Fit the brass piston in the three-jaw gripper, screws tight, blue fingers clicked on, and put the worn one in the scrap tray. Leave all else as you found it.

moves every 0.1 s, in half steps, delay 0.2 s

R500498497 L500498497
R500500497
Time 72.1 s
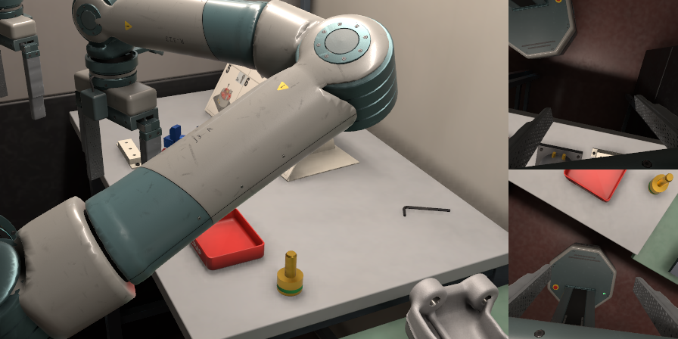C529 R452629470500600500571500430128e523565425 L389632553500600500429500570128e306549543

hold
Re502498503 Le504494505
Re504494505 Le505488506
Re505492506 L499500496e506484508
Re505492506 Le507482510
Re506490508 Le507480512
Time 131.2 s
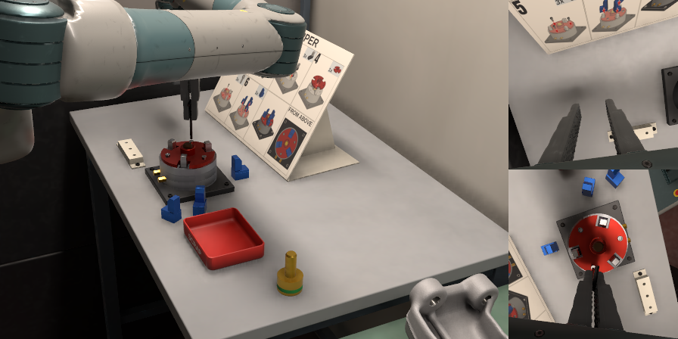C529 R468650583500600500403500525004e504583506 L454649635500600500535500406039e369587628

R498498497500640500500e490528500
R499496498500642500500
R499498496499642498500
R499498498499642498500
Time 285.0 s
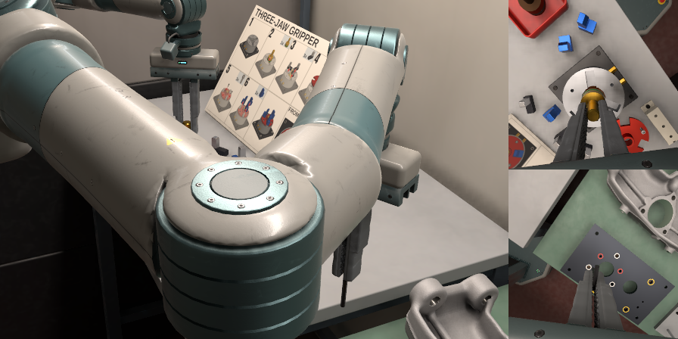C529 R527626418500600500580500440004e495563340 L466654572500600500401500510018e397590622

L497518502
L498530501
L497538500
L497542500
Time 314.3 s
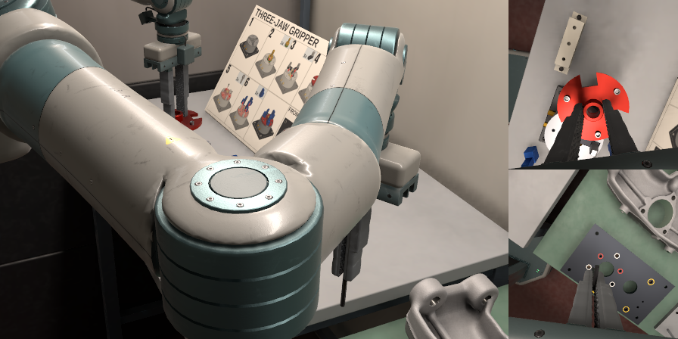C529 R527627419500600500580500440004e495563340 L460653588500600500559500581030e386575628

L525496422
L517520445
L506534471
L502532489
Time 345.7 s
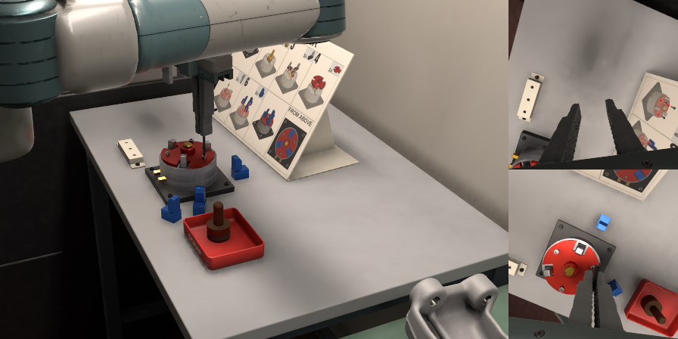C529 R475650566500600500580500440004e518565494 L454649635500600500559500581039e369570631

R500508497500448500500
R500510497
hold
hold
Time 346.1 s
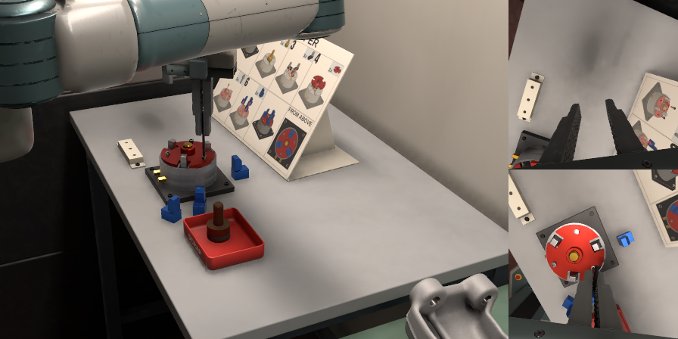C529 R475651566500600500599500489004e517564495 L454649635500600500559500581039e369570631

hold
R499498496502544499500
R499498496502590499500
R500498497500622500500
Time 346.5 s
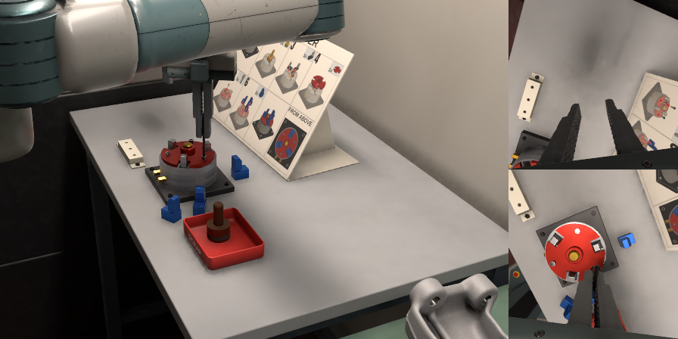C529 R475652566500600500599500488004e517565495 L454649635500600500559500581039e369570631

R500498497500630500500
R500498497500630500500
R500498497500632500500
R500498497500632500500
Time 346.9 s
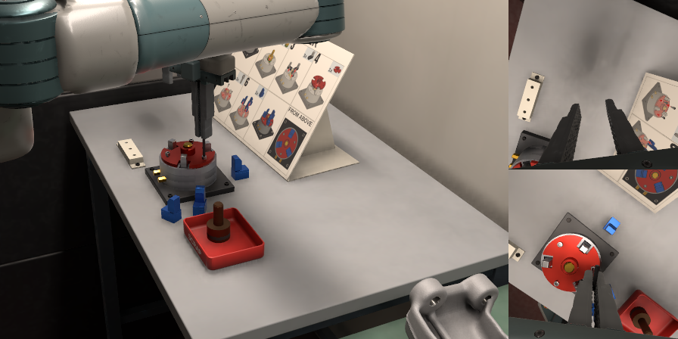C529 R475652566500600500567500426004e517566494 L454649635500600500559500581039e369570631

R499498496500632500500
R499498496502632499500
R499498496502632499500
R499498496500632500500e498506501
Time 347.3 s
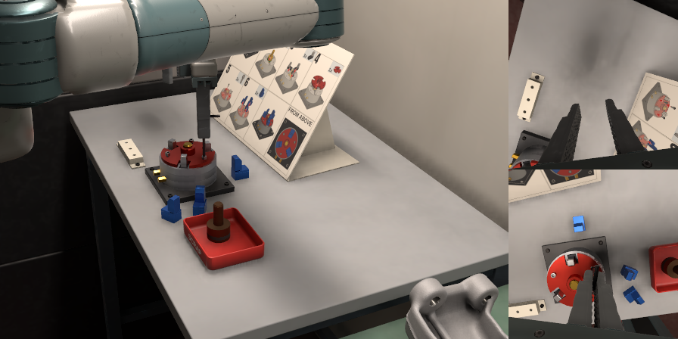C529 R475652566500600500492500400004e518567494 L454649635500600500559500581039e369570631

R499498496500630500500
R499498496500632500500
R499498496500632500500
R499498496500632500500
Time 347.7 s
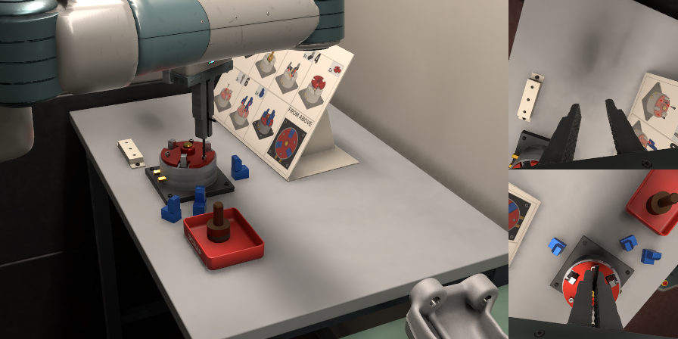C529 R475652566500600500429500430004e518568494 L454649635500600500559500581039e369569631

R499498496500632500500
R499498496500632500500
R498498497500632500500e498506501
R498498497500632500500
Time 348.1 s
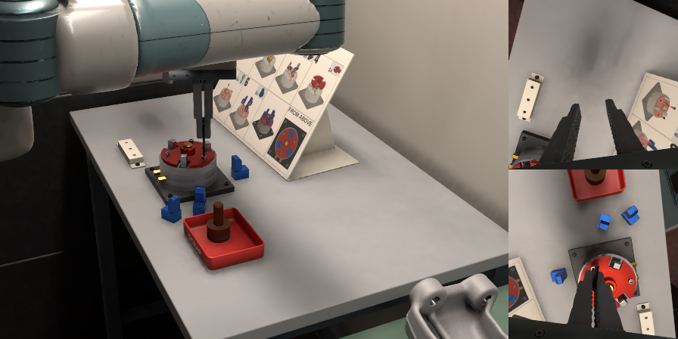C529 R475652566500600500401500514004e518570493 L454649635500600500559500581039e369569631

R498498497499626498500
R498498497498602501500
R498498497498574501500
R499498496500554500500
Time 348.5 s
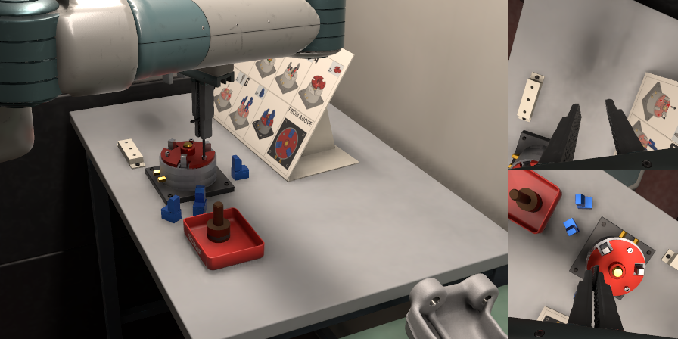C529 R475652566500600500440500580004e518571493 L454649635500600500559500581039e369570631

R498498497500546500500
R499498496500544500500
R499498496500546500500
R499498496500546500500
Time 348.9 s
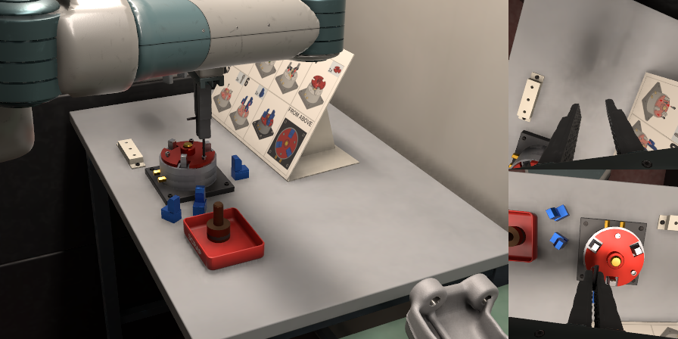C529 R475652566500600500471500596004e518572493 L454649635500600500559500581039e369569631

R499498498500544500500
R499498498498536501500
R499498498500526500500
R499498496500520500500
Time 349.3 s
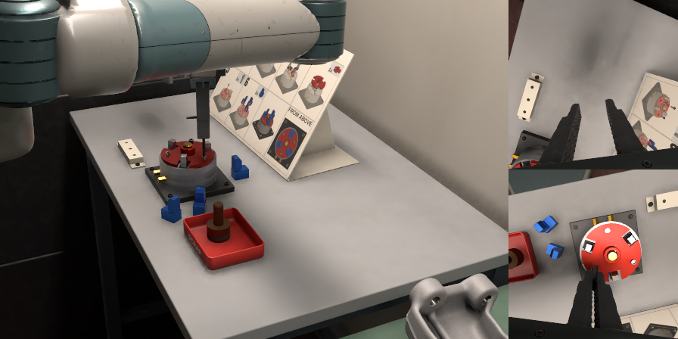C529 R475652566500600500497500600004e518573493 L454649635500600500559500581039e369569631

R499498496500518500500
R499498496500518500500
R499498496499516498500
R498498497499516498500
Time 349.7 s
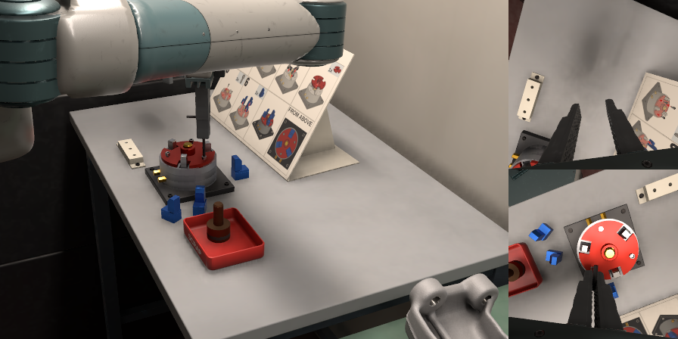C529 R475652566500600500509500600004e518573493 L454649635500600500559500581039e369570631

R499498496500498500500
hold
hold
hold
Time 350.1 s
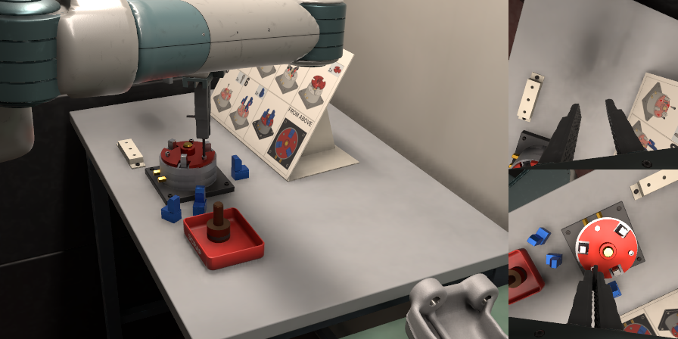C529 R475652566500600501513499599004e518573492 L454649635500600500559500581039e369570631

hold
R500498497500490500500
R499496496498482501500
R498486497498480501500
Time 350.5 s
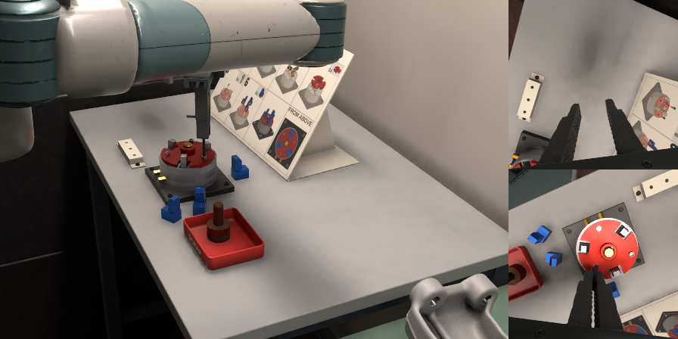C529 R475652566500600501512499599004e518573492 L454649635500600500559500581039e369570631

R498474497499478498500
R493466497499460498500
R492466499500436500500
R487478499501406502500
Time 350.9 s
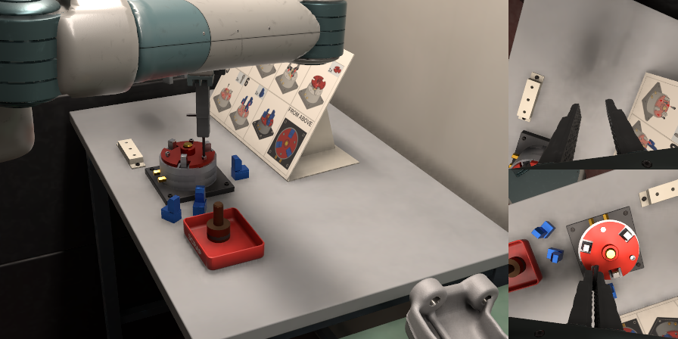C529 R475650566500600500498500600004e518571493 L454649635500600500559500581039e369569631

R486490498501386502500
R484498499501374502500
R484500499500372500500
R482500499502370499500
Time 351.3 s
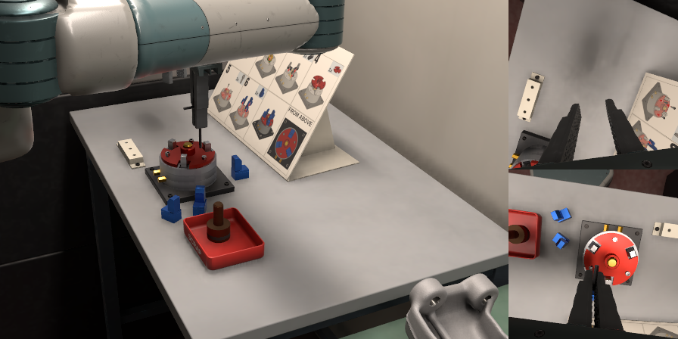C529 R473646566500600500443500582004e517569494 L454649635500600500559500581039e369570631

R482500499503370500500
R482500499501368502500
R484500499501370502500
R484500499500370500500
